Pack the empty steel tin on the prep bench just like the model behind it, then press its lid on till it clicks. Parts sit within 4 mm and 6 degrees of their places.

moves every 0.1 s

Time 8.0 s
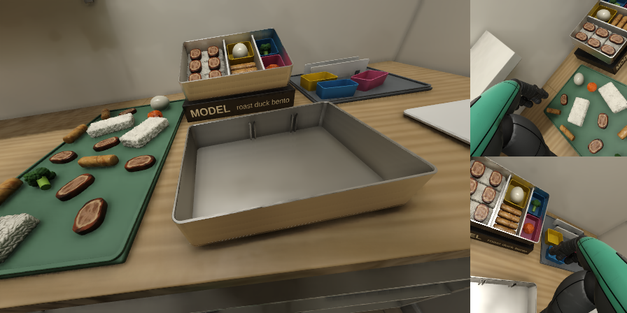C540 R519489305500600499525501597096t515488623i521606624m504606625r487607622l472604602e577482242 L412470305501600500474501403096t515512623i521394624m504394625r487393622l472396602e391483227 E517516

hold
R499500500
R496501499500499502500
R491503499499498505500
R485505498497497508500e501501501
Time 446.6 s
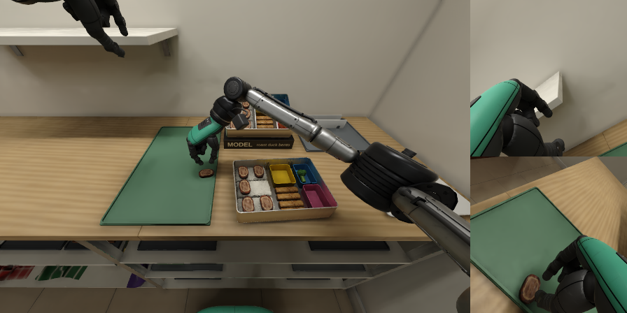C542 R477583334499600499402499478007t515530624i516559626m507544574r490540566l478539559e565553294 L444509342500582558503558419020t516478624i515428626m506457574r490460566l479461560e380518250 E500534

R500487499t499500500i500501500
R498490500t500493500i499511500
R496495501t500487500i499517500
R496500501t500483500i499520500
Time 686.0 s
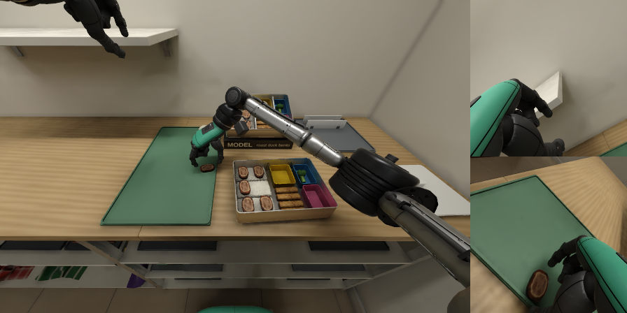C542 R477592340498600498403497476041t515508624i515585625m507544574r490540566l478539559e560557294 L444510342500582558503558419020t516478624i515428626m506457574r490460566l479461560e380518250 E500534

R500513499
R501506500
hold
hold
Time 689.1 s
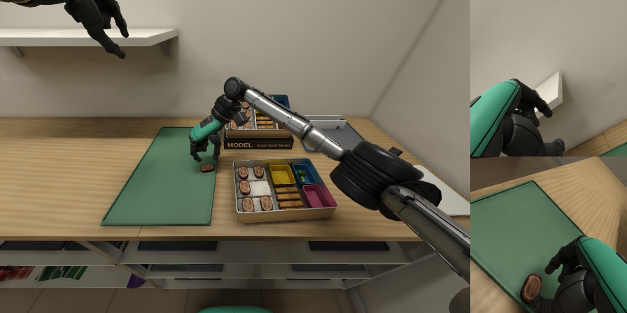C542 R477585340499600499403499476020t515523624i515571625m506544574r490541566l479539559e560553295 L444510342500582558503558419020t516478624i515428626m506457574r490460566l479461560e380518250 E500534

R500498500t500504500i500495500
R500494500t500504500i500495500
R500489500t500504500i500495500
R500486499t500505500i500495500
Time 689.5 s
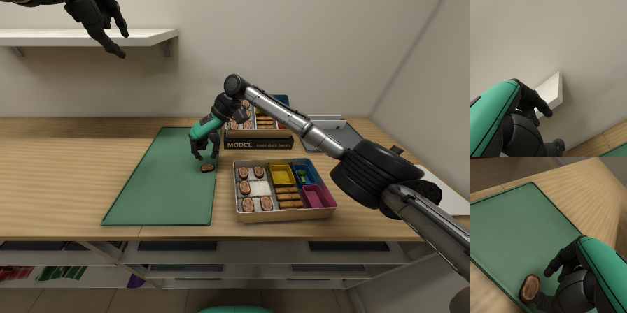C542 R477583340499600499403499476012t515527624i515565625m506544574r490541566l479539559e560552295 L444510342500582558503558419020t516478624i515428626m506457574r490460566l479461560e380518250 E500534

R499488499t500494500i500507500
R497494500t500487500i500514500
R497498501500501500500t500481500i500520500
Rt500485500i499515500
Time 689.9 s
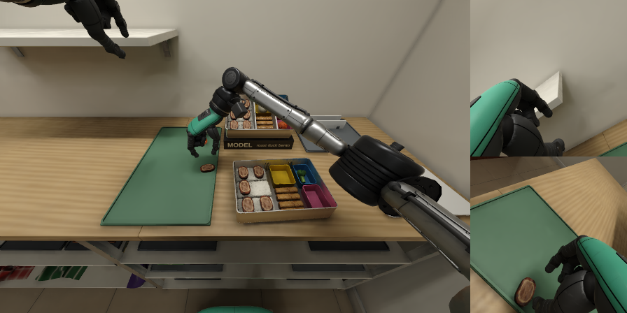C542 R476580340499600499403499477028t515517625i516577626m506544575r490541566l479539559e559550295 L444510342500582558503558419020t516478624i515428626m506457574r490460566l479461560e380518250 E500534

hold
hold
Ri500501500
R501503499
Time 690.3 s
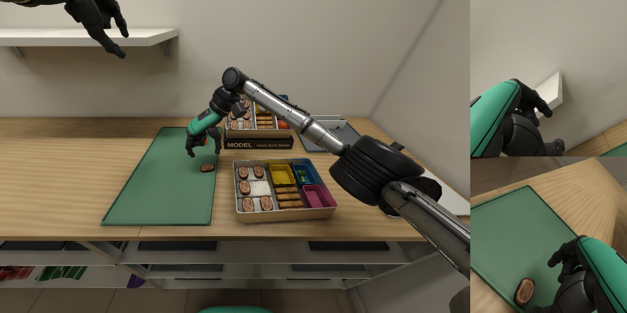C542 R476580340499600499403499477041t515508625i515585626m506544575r490541566l479539559e559550295 L444510342500582558503558419020t516478624i515428626m506457574r490460566l479461560e380518250 E500534

R503509499
R504516500500500501500
R502521500
R500524500
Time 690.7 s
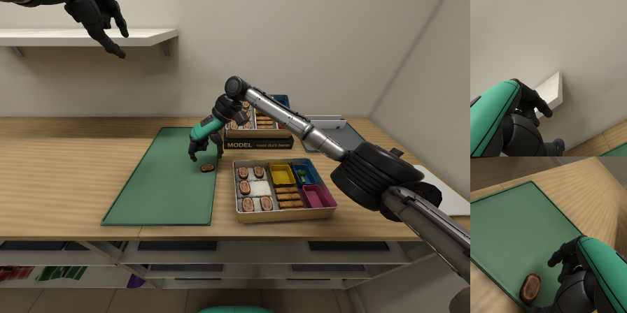C542 R477586340498600499403498477041t515508625i515585626m506544575r490541566l479539559e561554294 L444510342500582558503558419020t516478624i515428626m506457574r490460566l479461560e380518250 E500534

R500525499
R500521500
R500516500
R500509500
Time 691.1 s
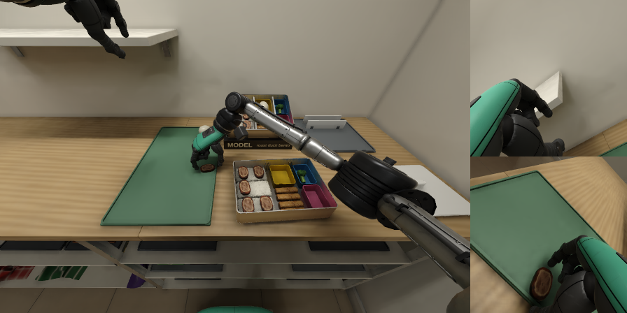C542 R477595340498600499403498477041t515508625i515585626m506544575r490541566l479539559e561558293 L444510342500582558503558419020t516478624i515428626m506457574r490460566l479461560e380518250 E500534

R500504499
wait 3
R500500500
Rt500502500i501498500
Rt500504500i500496500
Rt500504500
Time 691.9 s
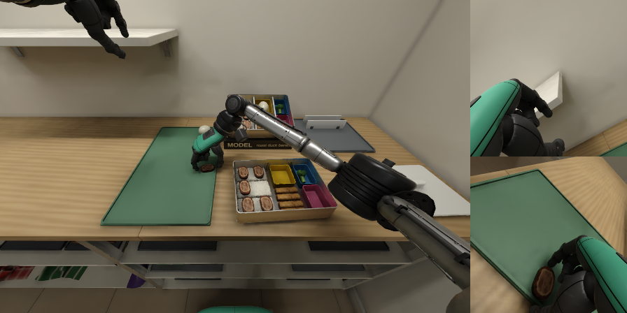C542 R477596340498600499403498477040t515510625i515585626m506544575r490541566l479539559e561558293 L444510342500582558503558419020t516478624i515428626m506457574r490460566l479461560e380518250 E500534

Rt500504500i500496500
Rt500503500i500496500
Rt500503500i501495500
Rt500503500
Rt500499500
Ri500495500
hold
Ri500495500
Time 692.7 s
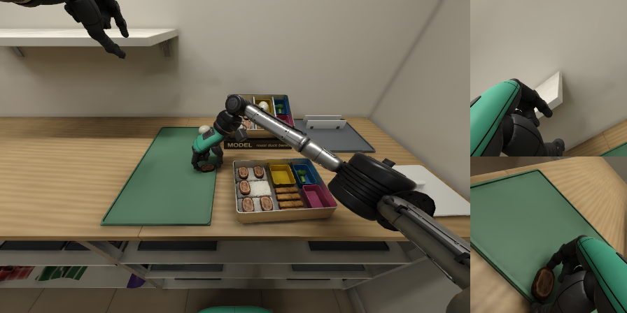C542 R477595340498600499403498477035t515512625i515580626m506544575r490541566l479539559e561558293 L444510342500582558503558419020t516478624i515428626m506457574r490460566l479461560e380518250 E500534

Rt500501500i500499500
Rt500502500i500498500m500499498r500500499l500500499
hold
Ri500497500m501500497r500500498l500501498
Rt500502500
hold
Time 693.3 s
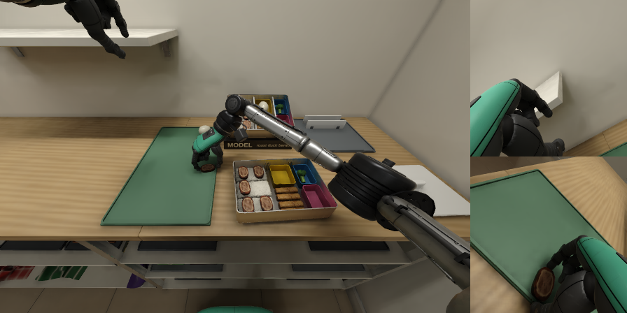C542 R477595340498600499403498477033t515513625i515580626m507544572r490541564l479540558e561558293 L444510342500582558503558419020t516478624i515428626m506457574r490460566l479461560e380518250 E500534

R500499500
R500495500
R500488500
R500479500500500499500
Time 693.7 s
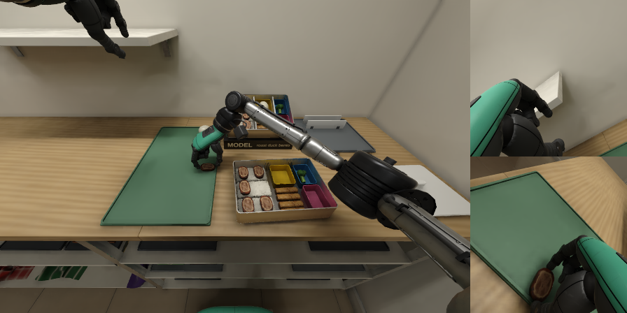C542 R477592340498600499403498477031t515515625i515578626m507544571r491540564l479540557e561558293 L444510342500582558503558419020t516478624i515428626m506457574r490460566l479461560e380518250 E500534

R500474499t500502500i500497500e500484504
R500481499i500497500e501488503
Rt500503500
R500500500500500500500t500503500i500496500m499500503r500500502l500499502
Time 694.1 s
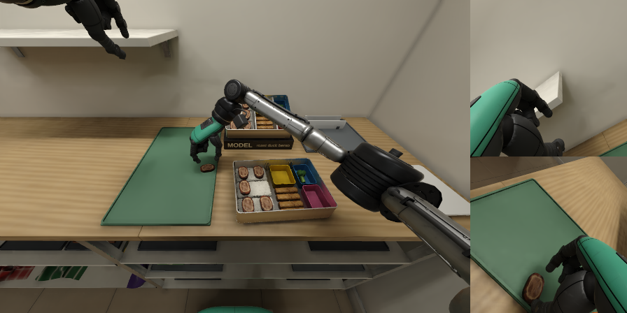C542 R477587340499600499403499477027t515517625i515575626m507544571r491540564l479540557e561554295 L444510342500582558503558419020t516478624i515428626m506457574r490460566l479461560e380518250 E500534

Rt500505500i500494500
Rt500505500i500494500
Rt500505500i500493500m500500501
Rt500505500i500493500
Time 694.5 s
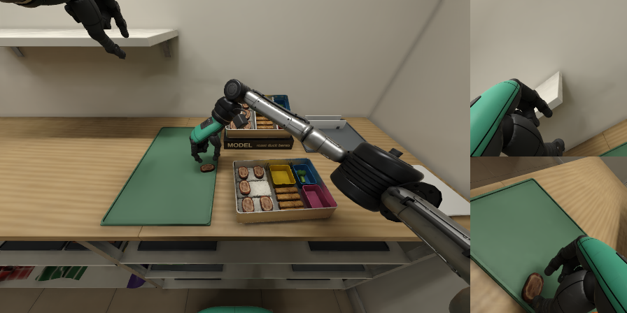C542 R477587340499600499403499477018t515523625i515568626m506544574r491540566l479539559e561554295 L444510342500582558503558419020t516478624i515428626m506457574r490460566l479461560e380518250 E500534

Rt499505500i500493500
Rt500505500i501493500
Rt500506500i501493500
R500497500t500506500i501493500
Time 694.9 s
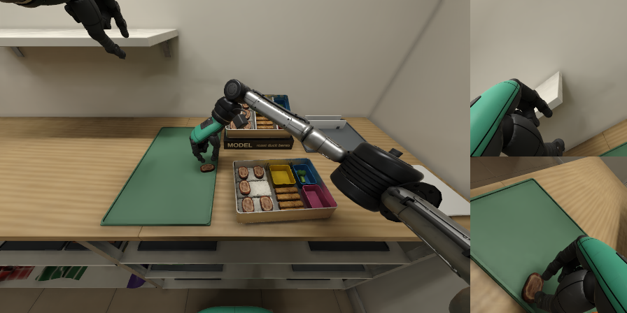C542 R477587340499600499403499477008t515529625i516559626m506544574r491540566l479539559e561554294 L444510342500582558503558419020t516478624i515428626m506457574r490460566l479461560e380518250 E500534

R500493500t500506500i501493500
R500488500t500506499i501493499
R500484499t500506500
R499484499t500498500i499508500
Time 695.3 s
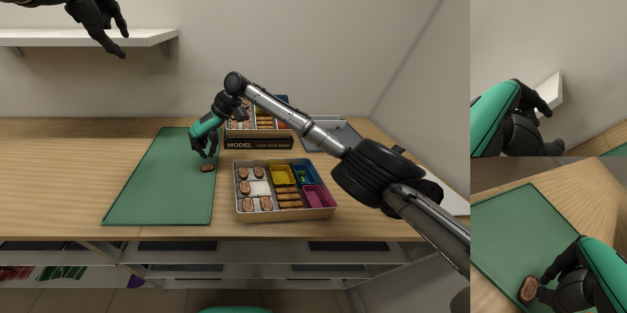C542 R477581340499600499403499477000t515536625i517552625m506544574r491540566l479539559e560552295 L444510342500582558503558419020t516478624i515428626m506457574r490460566l479461560e380518250 E500534

R497491500t500491500i498516500
R496498501t500485500i498520500
Rt500482500i499519500
Rt500482500i500519500
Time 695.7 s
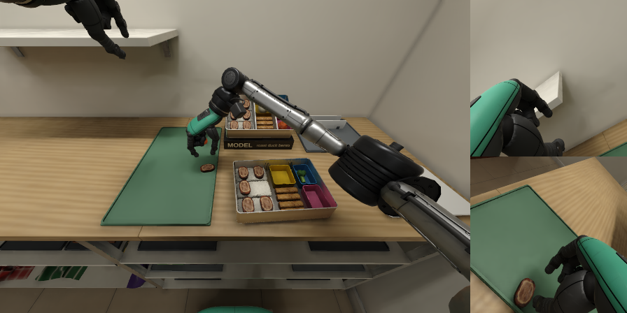C542 R476580340499600499403499477025t515519625i515575626m506544574r491540566l479539559e559551295 L444510342500582558503558419020t516478624i515428626m506457574r490460566l479461560e380518250 E500534

Rt500486500
hold
hold
hold
hold
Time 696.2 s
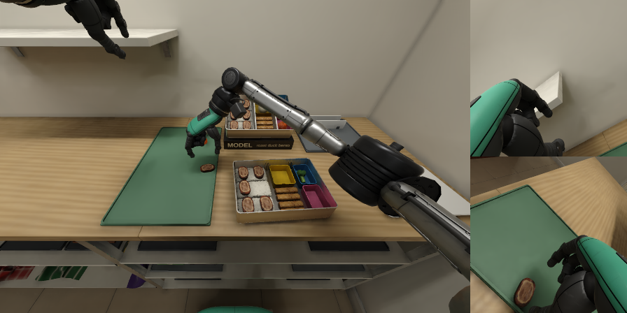C542 R476580340499600499403499477041t515508625i515585626m506544574r491540566l479539559e559551295 L444510342500582558503558419020t516478624i515428626m506457574r490460566l479461560e380518250 E500534

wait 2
R502505500
R504512500
R504519500500500501500
R502523500
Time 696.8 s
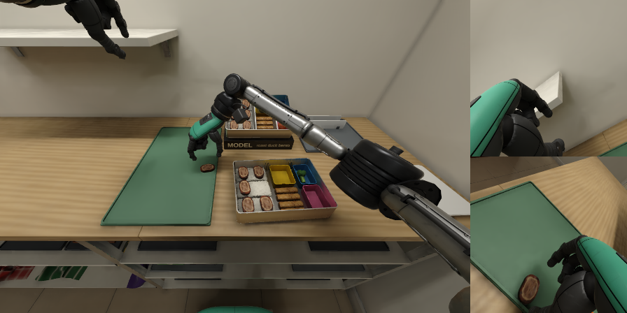C542 R477585341499600499403498477041t515508625i515585626m506544574r491540566l479539559e560553295 L444510342500582558503558419020t516478624i515428626m506457574r490460566l479461560e380518250 E500534

R500524499
R500523499
R500518500
R500513500
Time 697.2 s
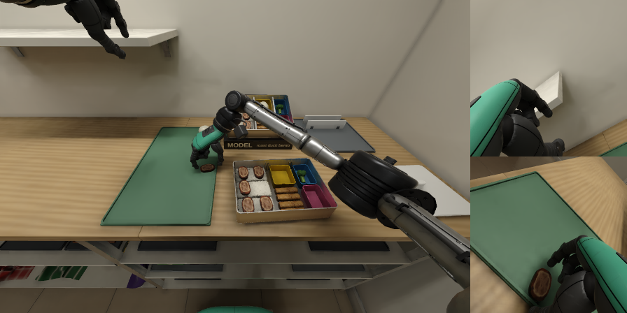C542 R477594341498600499403498477041t515508625i515585626m506544574r491540566l479539559e561558293 L444510342500582558503558419020t516478624i515428626m506457574r490460566l479461560e380518250 E500534

R500506500
R500502499
hold
hold
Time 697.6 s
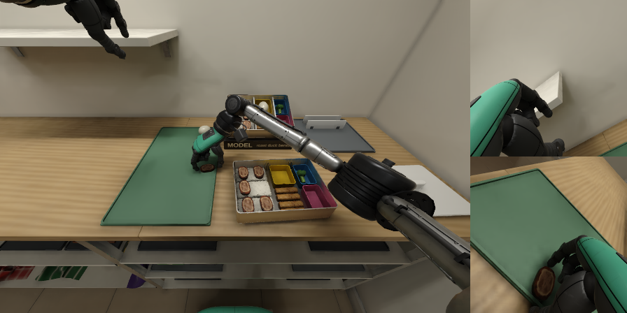C542 R477596340498600499403498477041t515508625i515585626m506544574r491540566l479539559e561558293 L444510342500582558503558419020t516478624i515428626m506457574r490460566l479461560e380518250 E500534

R500500500t500502500i500498500
Rt500504500i500495500
Rt500504500
Rt500504500i500495500
Ri500495500
Rt500503500i500495500
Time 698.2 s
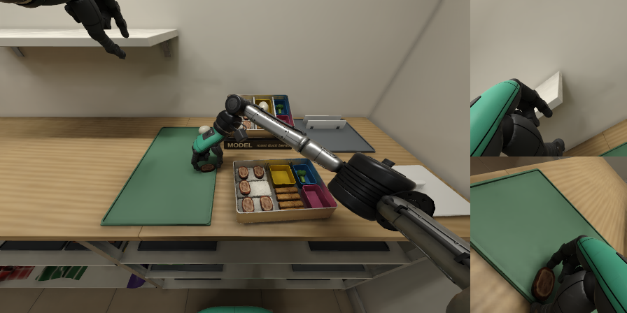C542 R477596340498600499403498477034t515513625i515580626m506544574r491540566l479539559e561558293 L444510342500582558503558419020t516478624i515428626m506457574r490460566l479461560e380518250 E500534

Rt500503500i500495500
Rt500504500i500495500
Rt500501500i500498500m500500499
Rm500500498r500500499l500501499
hold
Rt500502499i500497499m500500498r499500498l501501498
hold
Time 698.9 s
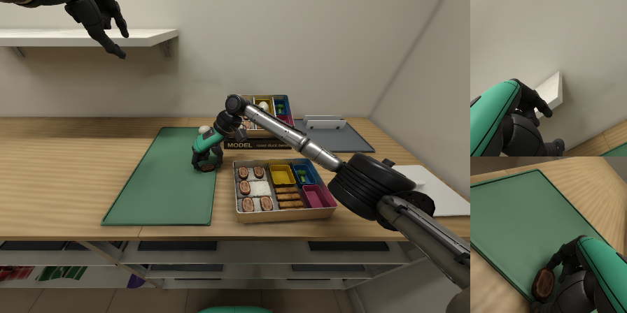C542 R477596340498600499403498477033t515514624i515579625m506544572r490540564l479540558e561558293 L444510342500582558503558419020t516478624i515428626m506457574r490460566l479461560e380518250 E500534

hold
R500494500
R500487500500500499500
R500478500
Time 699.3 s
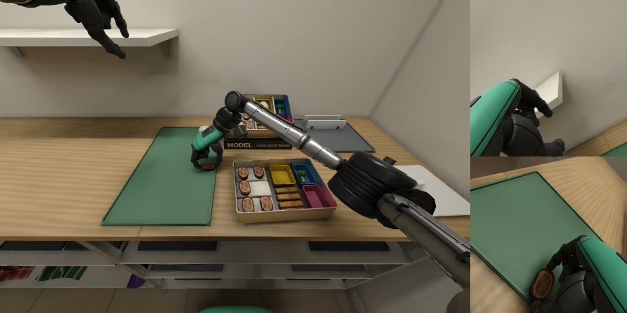C542 R477592340499600499403499477031t515515624i515577625m506544572r490540564l479540557e560557293 L444510342500582558503558419020t516478624i515428626m506457574r490460566l479461560e380518250 E500534

R500474500t500501500i500497500e500484504
R500477500e500486504
R500488500t500500501i500501501m500500503r500500503l500499502
Rt500505501i500496501
